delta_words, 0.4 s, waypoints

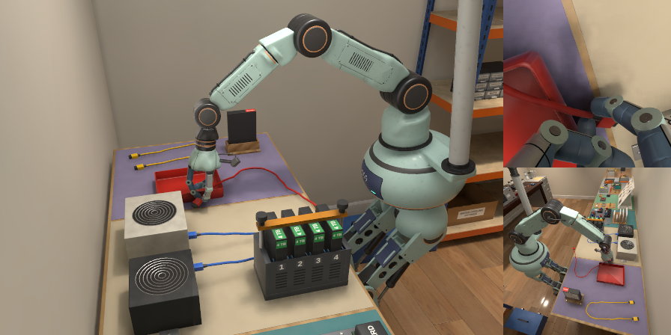R -156 723 1111, -10 99 -14, -55 -17 -82, 20, tips 0 29 102, 11 6 147, -11 6 147. Base. Camera 757, -1 49 87, 100 2 0

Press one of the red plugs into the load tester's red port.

R close 17t500500500i489495497m511497497 B500500500
